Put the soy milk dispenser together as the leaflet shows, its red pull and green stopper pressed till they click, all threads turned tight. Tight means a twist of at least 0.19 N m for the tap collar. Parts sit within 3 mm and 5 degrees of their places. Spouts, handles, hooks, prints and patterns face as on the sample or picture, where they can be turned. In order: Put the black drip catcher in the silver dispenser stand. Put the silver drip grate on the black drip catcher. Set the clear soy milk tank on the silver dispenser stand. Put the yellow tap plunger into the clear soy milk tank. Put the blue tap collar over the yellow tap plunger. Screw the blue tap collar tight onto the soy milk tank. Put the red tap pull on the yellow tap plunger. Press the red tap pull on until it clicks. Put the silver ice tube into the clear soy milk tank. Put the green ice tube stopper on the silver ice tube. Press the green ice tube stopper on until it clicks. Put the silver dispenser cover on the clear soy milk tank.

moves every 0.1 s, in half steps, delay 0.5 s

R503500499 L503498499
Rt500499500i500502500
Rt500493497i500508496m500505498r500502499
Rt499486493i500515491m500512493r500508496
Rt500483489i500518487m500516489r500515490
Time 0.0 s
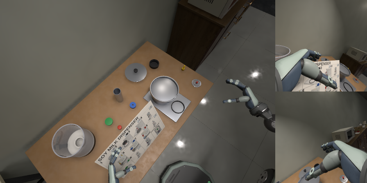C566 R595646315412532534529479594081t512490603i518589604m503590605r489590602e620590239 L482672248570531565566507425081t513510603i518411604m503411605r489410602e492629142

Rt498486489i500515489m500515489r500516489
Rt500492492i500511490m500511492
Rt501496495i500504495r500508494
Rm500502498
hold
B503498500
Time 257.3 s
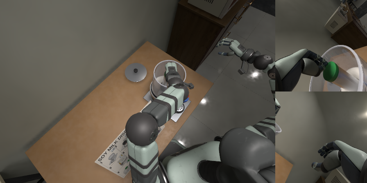C566 R606655382447570547454429553033t512516604i518562605m504561605r490562602e673666289 L540668356501594534499534406000t513461600i522458605m504462604r491465551e499601267

L405482519494484486500
L405488519496484484500
L406494515496484484500
L418498512498486487500i499501500
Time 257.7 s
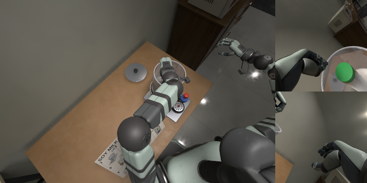C566 R606655382447570548454429553033t512516604i518562605m504561605r490562602e673666289 L528658359506594532508532405000t513461600i522458605m504462604r491465551e491600262

L435500509499490489500
L457502504500492492500
L477500502
L490500499501498498500
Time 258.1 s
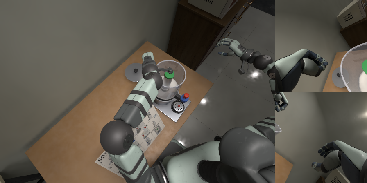C566 R606655382447570547454429553033t512516604i518562605m504561605r490562602e673666289 L507656363513595529523526406000t513461600i522458605m504462604r491465551e480602261

hold
hold
Li500501500
Lt498505501i501496501m500499500
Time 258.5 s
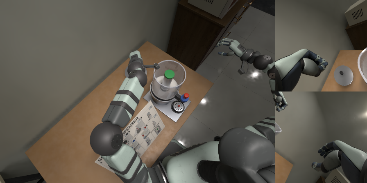C566 R605655382447570547454429553033t512516604i518562605m504561605r490562602e673666289 L497656365517594530530524408000t513461600i521458605m504462604r491465551e475604261

Lt498517504i502482503m499504491r500501501
Lt497534505i499465502m500506474r500501502
Lt496540502i494462499m499501466r500501504
Lt499534499i494470497m501495471
Li495482496m501496487r500500503
Lt502511498i496489497m501498495
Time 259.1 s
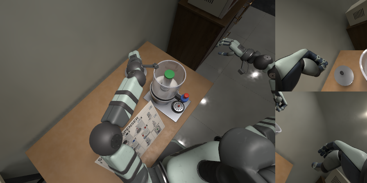C566 R606655382447570547454429553033t512516604i518562605m504561605r490562602e673666289 L497656365518594530531524408000t514464601i522454607m505463601r491465551e475605261

Lt501505499m501499498
hold
B503494500
Lt501500500i499499499m500501499 B510483500
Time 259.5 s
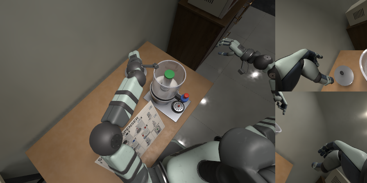C566 R606655382447570547454429553033t512516604i518562605m504561605r490562602e673666289 L497656365518594530531524408053t511506604i517416606m504464565r491466555e475605261

B517470500
B523459499
B527453499
B527452499
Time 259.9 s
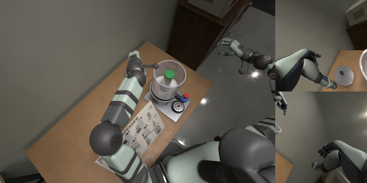C566 R606655382447570548454429553033t512516604i518562605m504561605r490562602e673666290 L497656365518594530531524408061t512511603i514412604m505463563r491466556e475605261

B524457499
B519466499
B512479500
B505492500
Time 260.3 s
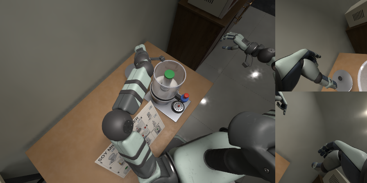C566 R621656400447570547454429554033t512516604i518562605m504561605r490562602e685666304 L512656383518594530530523408059t513511603i513415605m505464562r491466556e488605277

hold
hold
R501500498
hold
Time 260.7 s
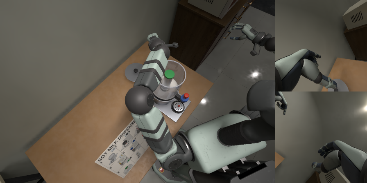C566 R631656411447570547454429554033t512516604i518562605m504561605r490562602e697666317 L522656395517594530530523408059t513511603i513415605m505464562r491466556e498604289

hold
hold
hold
R495496495 L495498495
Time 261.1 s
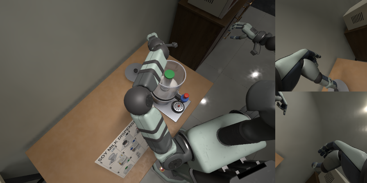C566 R629655410447570548454429553033t512516604i518562605m504561605r490562602e697666317 L520656393518594530530524408059t513511603i513415605m505464562r491466556e498604290

L495508496501498498500t500492501i500502500
R501500498 L481540503500492492500t500489501i500506500
L461572506498484485500t500487501i500508500
L448588506499480481500i500509499
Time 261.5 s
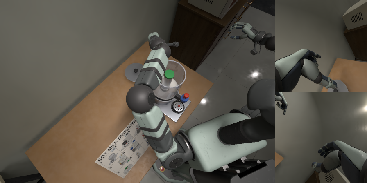C566 R630655411447570548454429554033t512516604i518562605m504561605r490562602e697666317 L522656394518594530530524408059t513511603i513414605m505464562r491466556e499605290

L446592506502480480500t500493500i500503499
L448592506502480478500t500495500i500504500
L451592505504478478500t500494500i500506500
L451592505503478480500t501480499i501521499m500500498r500500498
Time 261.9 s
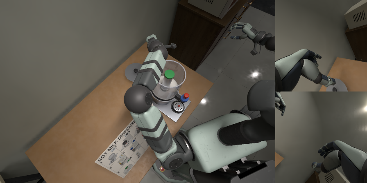C566 R630656411447570548454429554033t512516604i518562605m504561605r490562602e697666317 L518665395521593530537521410045t513500604i513421606m505464562r491466556e495608292

L450594507503478480500t500497500i500504500m501500500r501500500
L448594506505478481500t499504500i499495500m500500501
L448594506508478479500i499490500r500500501
L448594506508478479500e471580515
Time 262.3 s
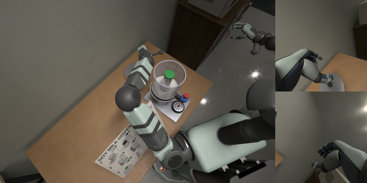C566 R630656411447570548454429554033t512516604i518562605m504561605r490562602e697666317 L506685397530588536554515417035t513493604i513428605m505464562r491466556e486619296

L451594505509476482500t500502500
L453594505509476482500
L458592509509476482500
L476578512511480484500
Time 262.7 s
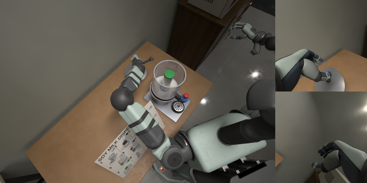C566 R630656411447570548454429554033t512516604i518562605m504561605r490562602e697666317 L496706399536582544569508428031t512490604i513430605m505464562r492466555e480633300

L494560513509486490500
L504538509504492495500
L505520505
L501506502
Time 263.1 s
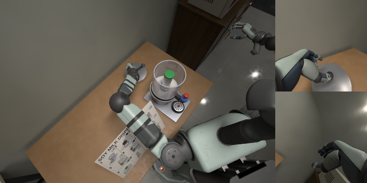C566 R630656411447570548454429554033t512516604i518562605m504561605r490562602e697666317 L486727401538574556581502442034t512492604i513429605m505464563r491466556e476650304

hold
hold
hold
hold
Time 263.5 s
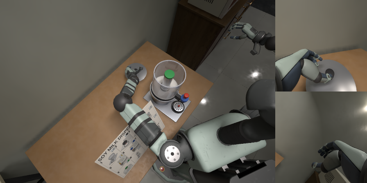C566 R630656411447570548454429554033t512516604i518562605m504561605r490562602e697666317 L485737404538569561585500448034t512492604i513429605m505464563r491466556e479659307

L503514503
L508530508
L509538511
L507538510
L504534507
L503528505
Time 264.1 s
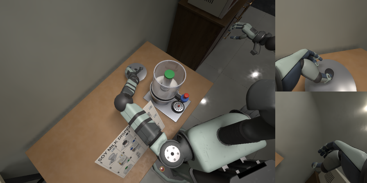C566 R630655411447570548454429554033t512516604i518562605m504561605r490562602e697666317 L486738405538570561585500448034t512492604i513429605m505464563r491466556e480660308

L502516501
hold
hold
hold
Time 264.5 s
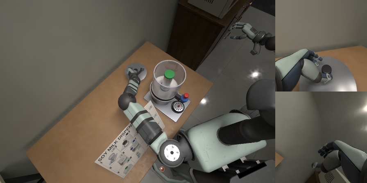C566 R630656411447570548454429554033t512516604i518562605m504561605r490562602e697666317 L487746407538570561585500448034t512492604i513429605m505464563r491466556e484668311

hold
R483496485487492501500 Lt500496500i500504500
R468496472476486504500 Lt500494500i500506500
R461496468472484505500
R461496470470482504500 Lt500495500i500505500
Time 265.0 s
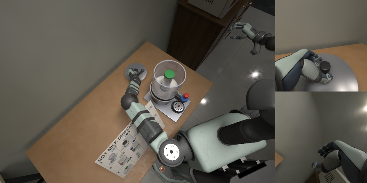C566 R630656411447570548454429554033t512516604i518562605m504561605r490562602e697666317 L488749408538570561585500448034t512492604i513429605m505464563r491466556e485670312

R463496471469484506500 Lt500496500i500505500
R461498470469486508500
R461498468469486508500 Lt500496500i500505500
R463498469469486508500 Lt500496500i500504500
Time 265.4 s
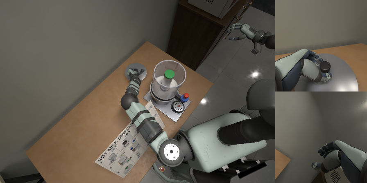C566 R625656406443575533451436559033t512516604i518562605m504561605r490562602e696662319 L488749408538570561585500448026t512488604i513434605m505464563r491466556e485670312

R463498471471488508500 Lt500496500i500504500
R463498471471490508500 Lt500501500i500501500
R463498471469490508500 Lt500494499i500506499m500500499r500500499
R463500471468492510500 Lt501487497i501513497m500500497r500500497
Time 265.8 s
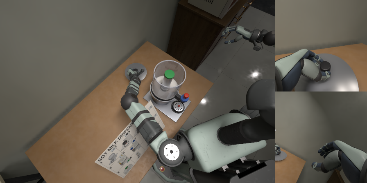C566 R616655399436577507446449567033t512516604i518562605m504561605r490562602e694655323 L488749408538570561585500448020t513484604i513439605m505464563r491466556e485670312

R466500474473494509500 Lt501483496i502516495
R474498476479494509500 L499494498m500500497
R480498482484496506500 L501466496t501483496i502517495m500500497r500500498
R487498486489498503500 L501432496502504501500r500500498
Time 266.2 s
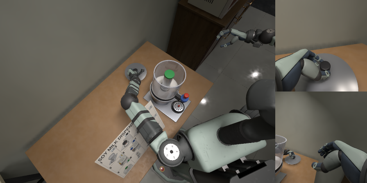C566 R608656393432572484443463574033t512516604i518562605m504561605r490562602e692651325 L488749408538570561585500448018t513483604i513441605m505464562r491466555e485670312

R494498490 L504404493502512501500t503482496m500500497r500500498
L508394486500520500500i503516496r500500498
L511388482500524500500e468430466
R499498498 L511390482500524500500i503517495m500500498r500499498
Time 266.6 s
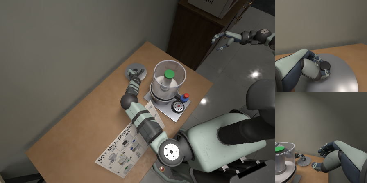C566 R602656388429563469442473577033t512516604i518562605m504561605r490562602e691650327 L488746408538570561585500448016t512481604i513442605m505464558r491466552e484668311

L511390484500524500500
L511392484500524500500
L513392485500524500500t502484496m500499499r500499498
L513390485500524500500
